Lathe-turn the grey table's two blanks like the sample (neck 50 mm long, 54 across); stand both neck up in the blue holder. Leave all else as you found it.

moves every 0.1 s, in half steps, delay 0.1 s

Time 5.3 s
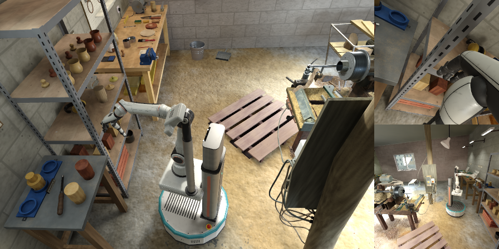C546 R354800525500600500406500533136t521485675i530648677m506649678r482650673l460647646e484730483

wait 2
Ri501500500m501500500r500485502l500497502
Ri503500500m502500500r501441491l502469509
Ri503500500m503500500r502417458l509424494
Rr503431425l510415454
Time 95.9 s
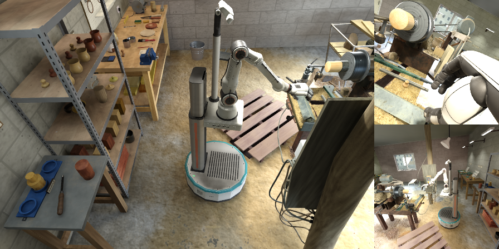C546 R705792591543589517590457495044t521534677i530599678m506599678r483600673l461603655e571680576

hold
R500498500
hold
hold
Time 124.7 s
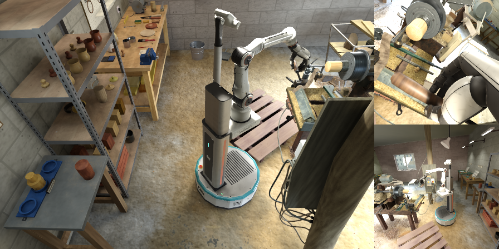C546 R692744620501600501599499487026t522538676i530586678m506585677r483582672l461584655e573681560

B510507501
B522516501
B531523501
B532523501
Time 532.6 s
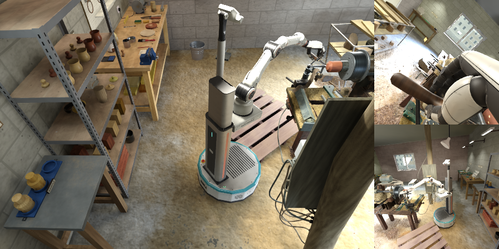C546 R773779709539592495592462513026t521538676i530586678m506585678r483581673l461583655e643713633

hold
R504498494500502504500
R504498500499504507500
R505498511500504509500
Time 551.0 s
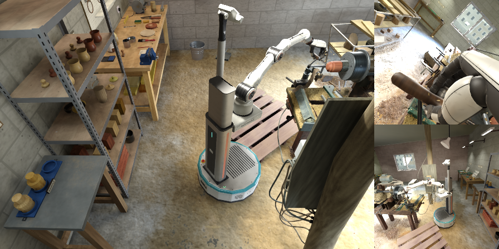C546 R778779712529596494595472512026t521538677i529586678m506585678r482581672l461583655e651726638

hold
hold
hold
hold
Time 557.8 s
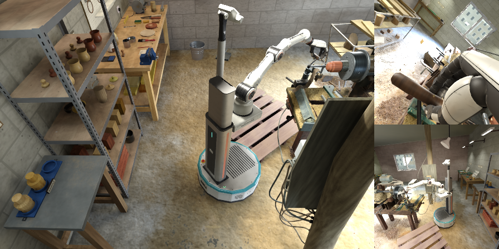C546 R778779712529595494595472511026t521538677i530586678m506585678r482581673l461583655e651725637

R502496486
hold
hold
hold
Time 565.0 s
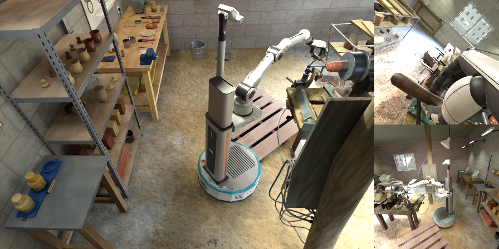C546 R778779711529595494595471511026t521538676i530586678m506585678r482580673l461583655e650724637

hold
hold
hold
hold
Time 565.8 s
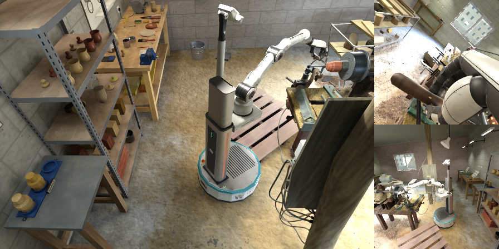C546 R778779711529596494595472511026t521538676i530586678m506585678r482580673l461583655e650724637

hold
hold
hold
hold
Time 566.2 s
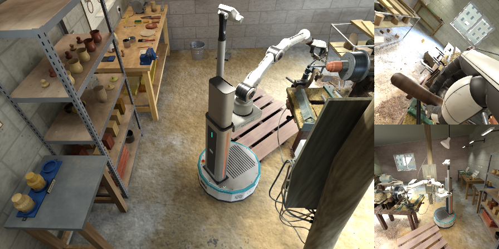C546 R778779711529596494595472511026t521538676i530586678m506585678r482580673l461583655e650724637

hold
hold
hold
Rt494527492i499487496r501495497
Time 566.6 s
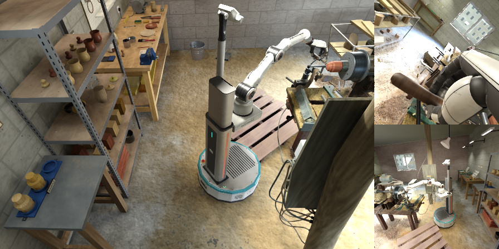C546 R778779711529596494595472511026t521538676i530586678m506585678r482580673l461583655e650724637

hold
Rr501494497
hold
hold
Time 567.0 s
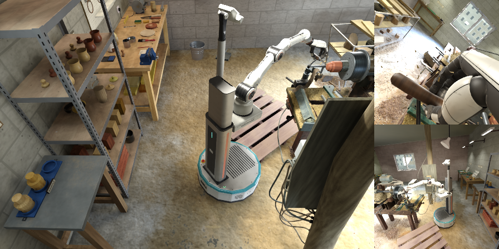C546 R778779711529596495595472511026t521538676i530586678m506585678r482580672l461583655e650724637

hold
hold
hold
hold
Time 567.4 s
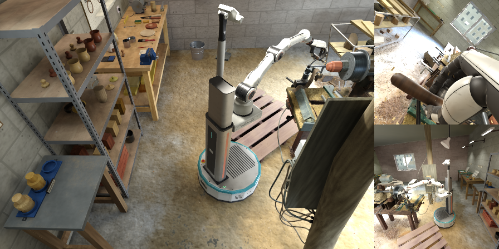C546 R778779711529596495595472511026t521538676i530586678m506585678r482580672l461583655e650724637

Rr501495498
hold
hold
hold
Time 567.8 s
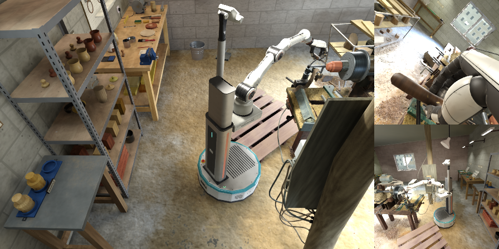C546 R778779711529595495595471511026t521538676i530586678m506584678r483580672l461583655e650724637

hold
hold
hold
hold
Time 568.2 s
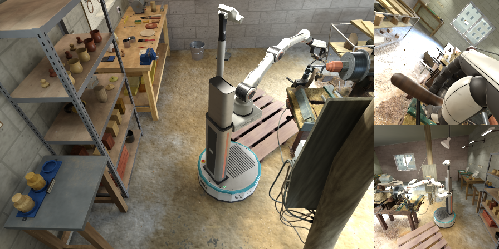C546 R778779711529595495595472511026t521538676i530586678m506584678r483580672l461583655e650724637

hold
hold
hold
hold
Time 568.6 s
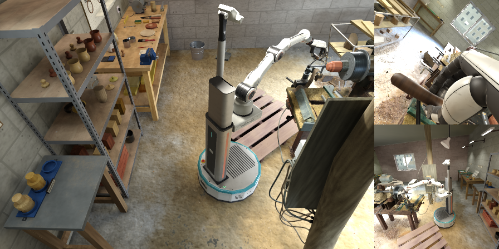C546 R778779711529596495595472511026t521538676i530586678m506584678r483580672l461583655e650724637

R501496488
hold
hold
R503496487
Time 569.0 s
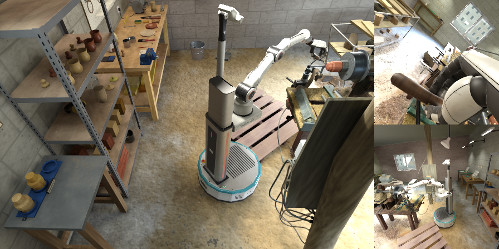C546 R778779711529596495595472511026t521538676i530586678m506584678r483580672l461583655e650724637

hold
hold
hold
hold
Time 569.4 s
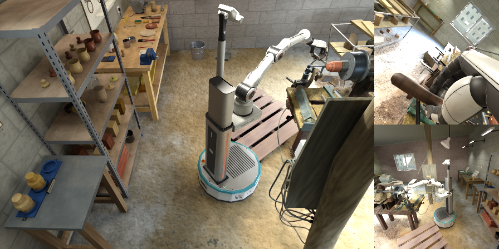C546 R778779711529596495595472511026t521538676i530586678m506584678r483580672l461583655e650724637

R500496487
hold
hold
hold
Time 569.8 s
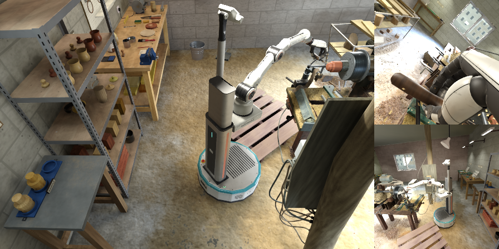C546 R778779711529596495595472511026t521538676i530586678m506584678r483580672l461583655e650724637

hold
hold
hold
hold
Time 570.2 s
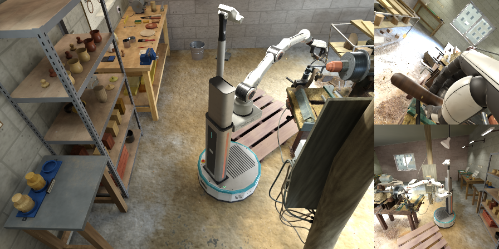C546 R778779711529596495595472511026t521538676i530586678m506584678r483580672l461583655e650724637

hold
Rt495527492r501496498
hold
hold
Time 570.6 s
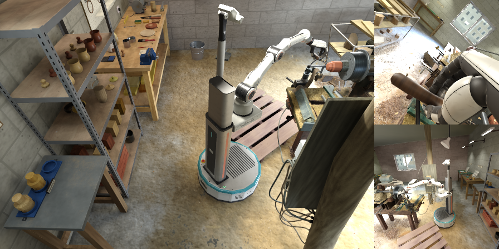C546 R778779711529596495595472511026t521538676i530586678m506584678r483581672l461583655e650724637

hold
hold
hold
Rr500497499
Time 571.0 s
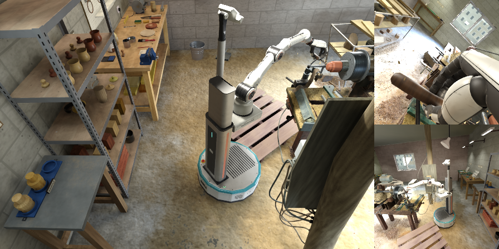C546 R778779711529596495595472511026t521538676i530586678m506584678r483581672l461583655e650724637

hold
hold
hold
hold
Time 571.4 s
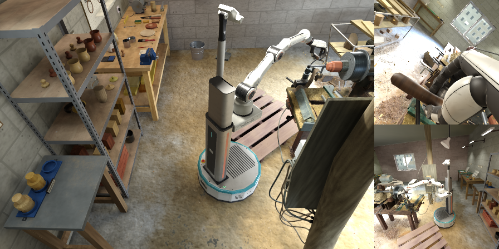C546 R778779711529596495595472511026t521538676i530586678m506585678r483581672l461583655e650724637

hold
hold
R502498486
hold
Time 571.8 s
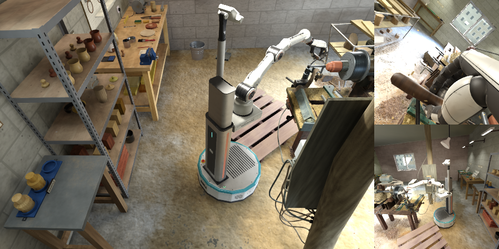C546 R778779711529596495595472511026t521538676i530586678m506585678r483581672l461583655e650724636

hold
hold
hold
hold
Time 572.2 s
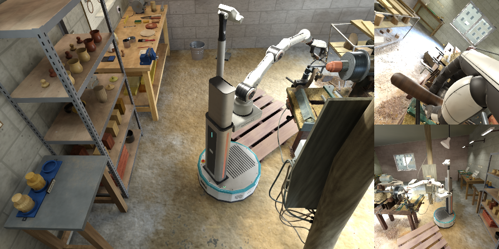C546 R778779711529596495595472511026t521538676i530586678m506585678r483581672l461583655e650724636

hold
hold
hold
hold
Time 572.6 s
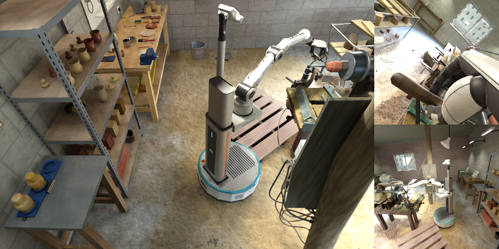C546 R778779711529596495595472511026t521538676i530586678m506585678r483581672l461583655e650724636

hold
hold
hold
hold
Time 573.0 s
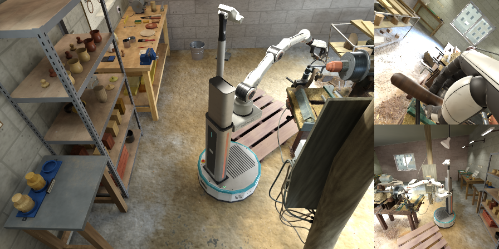C546 R778779711529596495595472511026t521538676i530586678m506585678r483581672l461583655e650724636

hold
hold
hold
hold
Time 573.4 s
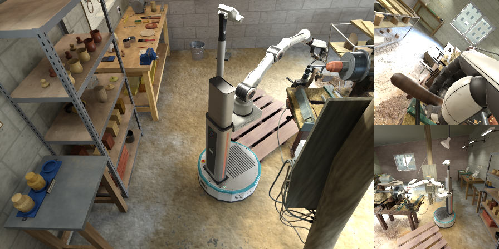C546 R778779711529596495595472511026t521538676i530586678m506585678r483581672l461583655e650724636

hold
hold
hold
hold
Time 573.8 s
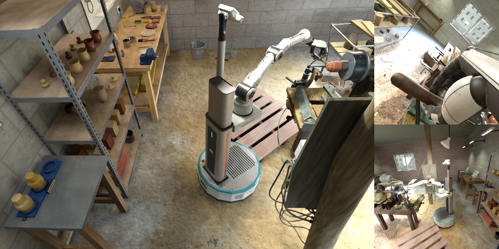C546 R778779711529596495595472511026t521538676i530586678m506585678r483581672l461583655e650724636

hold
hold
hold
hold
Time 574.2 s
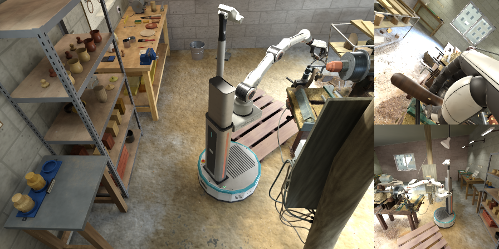C546 R778779711529596495595472511026t521538676i530586678m506585678r483581672l461583655e650724636

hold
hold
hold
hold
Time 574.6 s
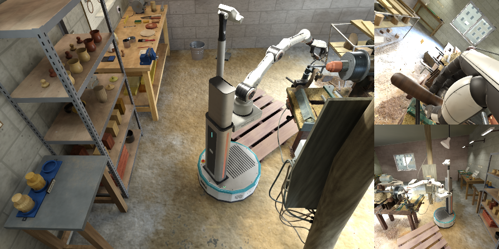C546 R778779711529596495595472511026t521538676i530586678m506585678r483581672l461583655e650724636

R502496486
hold
hold
hold
